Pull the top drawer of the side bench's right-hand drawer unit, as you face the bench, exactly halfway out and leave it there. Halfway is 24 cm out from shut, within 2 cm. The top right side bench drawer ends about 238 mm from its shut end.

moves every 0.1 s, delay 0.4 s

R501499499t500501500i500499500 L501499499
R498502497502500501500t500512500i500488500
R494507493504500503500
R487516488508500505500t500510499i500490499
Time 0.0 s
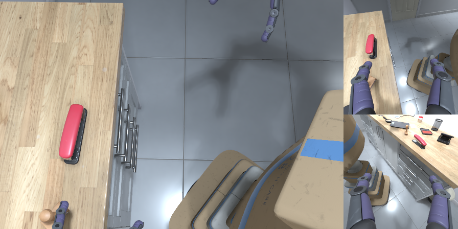C572 R535658360445555437423494563126t500426646i500574647e623636382 L463658251520565573597497477126t500575646i500426647e493591162

R480524483511501507500t500507499i500490499
R475530479514501509500t500506500i500489500
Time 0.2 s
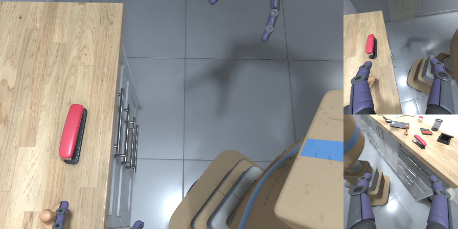C572 R535658360445555437423494563126t500427646i500572647e623636382 L463658251520565573597497477126t500575646i500426647e493591162

R473532477515501510500t500505500i500488500
R472533477515501511500t500506500i500488500
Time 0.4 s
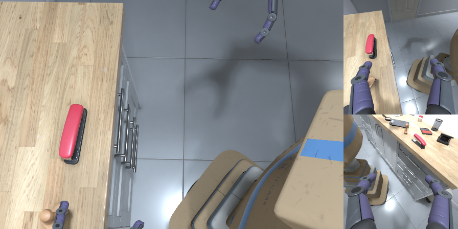C572 R533660359443556439423490563109t500437646i500562647e624637382 L463658251520565573597497477126t500575646i500426647e493591162

R472533477515501511500t500507500i500488500
R472533477516501510500t500508500i500488500
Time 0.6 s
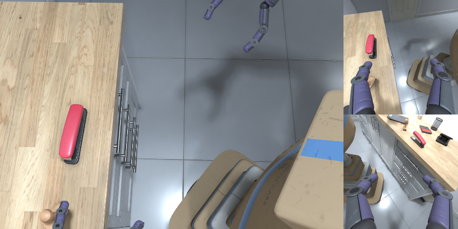C572 R528666355440558445424480562099t500441646i500557646e624640383 L463658251520565573597497477126t500575646i500426647e493591162

R472533478516501510500t500508500i500495500
R472533478516500510500t500508500i500495500e471517502
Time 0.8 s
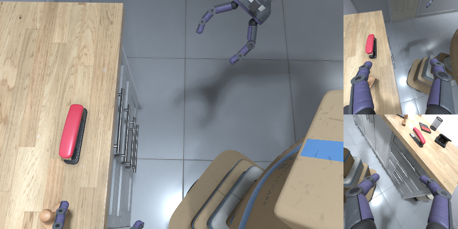C572 R520675350435559453427466558086t500445646i500548647e621644383 L463658251520565573597497477126t500575646i500426647e493591162

R471533478516500510500t500508500
R470533479516501511500t500508500
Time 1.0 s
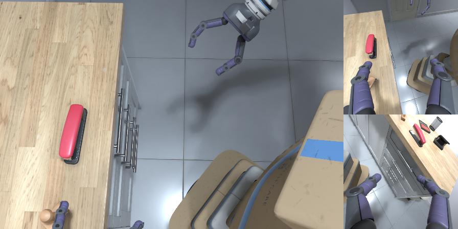C572 R514683345430559460430454554074t500450646i500541647e617647384 L463658251520565573597497477126t500575646i500426647e493591162

R470534479516501511500t500503500i500491499
R471533479516501510500t500512498i500478495
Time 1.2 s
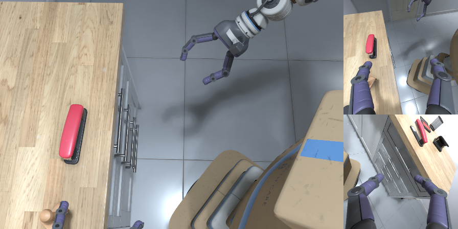C572 R508690341426558466433443548066t500456646i500538647e611650384 L463658251520565573597497477126t500575646i500426647e493591162

R469533479516501510500t500506499i500493499
R468533480516501511500t500500501i500508501e472544479
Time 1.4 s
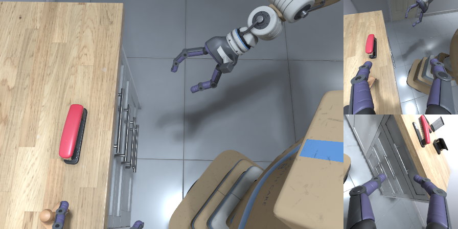C572 R501697336422556473438433541059t500461646i500536647e604656384 L463658251520565573597497477126t500575646i500426647e493591162

R468532482516501511500t500495501
R469531484515501510500
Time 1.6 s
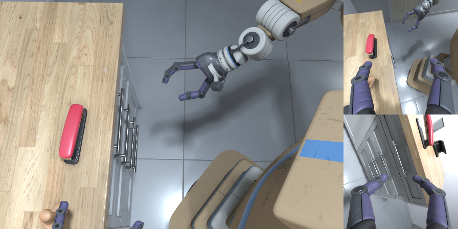C572 R495703332418553479443425534047t500464646i500528645e597663382 L463658251520565573597497477126t500575646i500426647e493591162

R470528486514501509500
R473523489513501508500
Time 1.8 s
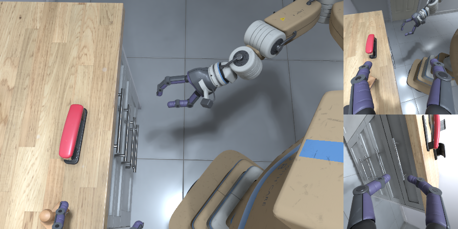C572 R490709329415550484447420528039t500469645i500524645e594668380 L463658251520565573597497477126t500575646i500426647e493591162

R476518492511501507500
R482512495508501506500
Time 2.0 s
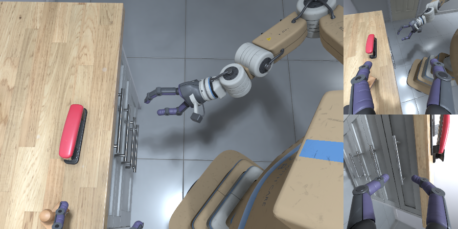C572 R482715325411545489454413519052t500465646i500533646e589677375 L463658251520565573597497477126t500575646i500426647e493591162

R487507497506500504500
R494503499504500502500
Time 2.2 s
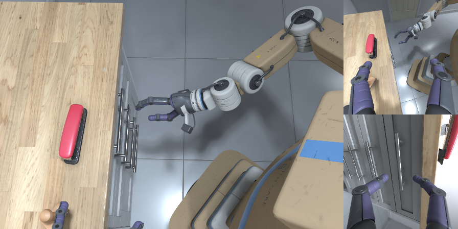C572 R476721323409541493459410511055t500464646i500535646e584684369 L463658251520565573597497477126t500575646i500426647e493591162

hold
hold
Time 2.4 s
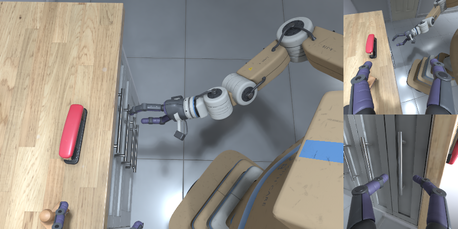C572 R470725321407536497464407504055t500464646i500535646e578690362 L463658251520565573597497477126t500575646i500426647e493591162

hold
hold
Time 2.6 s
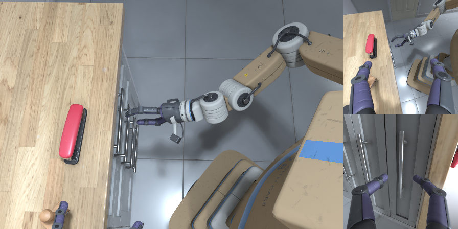C572 R469726321406535498465406501055t500464646i500535646e578690361 L463658251520565573597497477126t500575646i500426647e493591162

hold
R501497501
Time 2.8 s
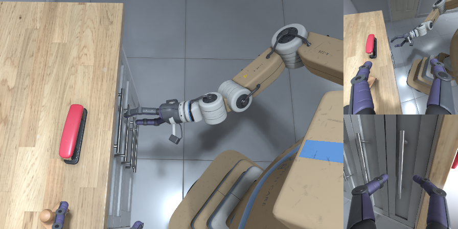C572 R468726321406534498465406500055t500464646i500535646e577691360 L463658251520565573597497477126t500575646i500426647e493591162

hold
R502498500
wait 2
R498500500i500499500e495497499
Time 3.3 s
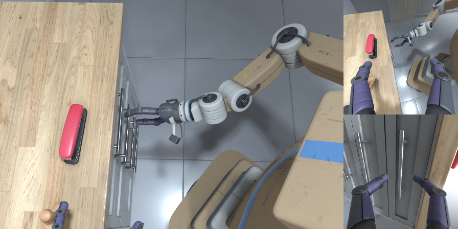C572 R468725321406535498465406500055t500464646i500535646e577691360 L463658251520565573597497477126t500575646i500426647e493591162

R494501500t500507499i500490499
R489503500t500505500i500496500
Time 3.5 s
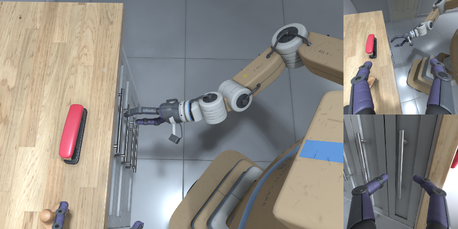C572 R468726321406535498465406500055t500464646i500535646e577691360 L463658251520565573597497477126t500575646i500426647e493591162

R486504500t500505500i500496500
R484505500t500504501i500497501
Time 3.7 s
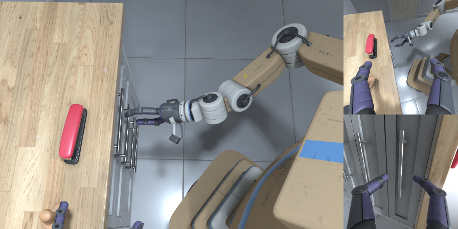C572 R468726321406534498466406500055t500464646i500535646e576690360 L463658251520565573597497477126t500575646i500426647e493591162

R484505500t500504500i500496500
R486505500499500501500t500505500i500496500
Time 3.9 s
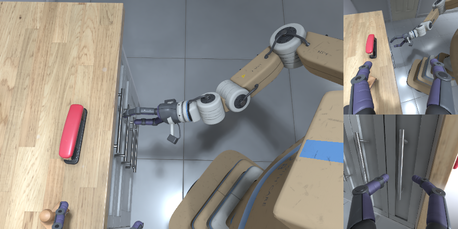C572 R466726321406534498466406500047t500467645i500531646e575690360 L463658251520565573597497477126t500575646i500426647e493591162

R489503501t500505500i500495500
R493502500t500505500
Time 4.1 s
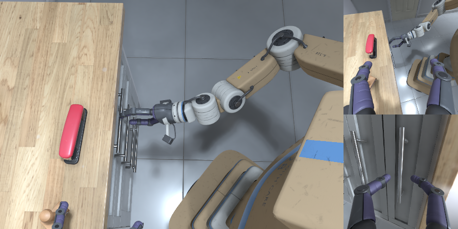C572 R463728321406534498466406500044t500470646i500530646e573690358 L463658251520565573597497477126t500575646i500426647e493591162

R495501500t500505500i500496500
R497500500t500505500i500495500
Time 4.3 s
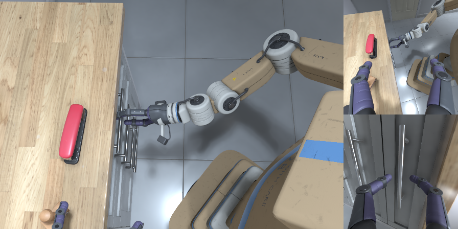C572 R459729321406534498466406501038t500472646i500527646e571690356 L463658251520565573597497477126t500575646i500426647e493591162

R498500501t500505500
R498500500t500505500i500495500
